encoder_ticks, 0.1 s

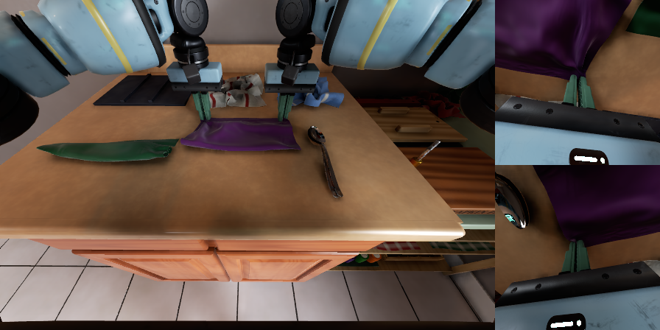R joints 144 14 -101 63 108 -93 49, 629 -95 913, 1 0 -100, 2 100 0, 2. L joints 141 16 -94 63 103 -96 45, 635 116 914, 1 0 -100, 3 100 0, 5. Torso joints 262. Base. Head 0 49. Camera 234 0 1159, 66 0 -75, 0 -100 0
3688,2207,904,2767,3280,994,2605,2,3650,2236,976,2765,3215,953,2558,5,262,0,0,2048,2048,2601

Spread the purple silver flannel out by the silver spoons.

3694,2213,906,2781,3277,996,2613,0,3654,2242,979,2782,3213,954,2569,7,261,0,0,2048,2050,2601
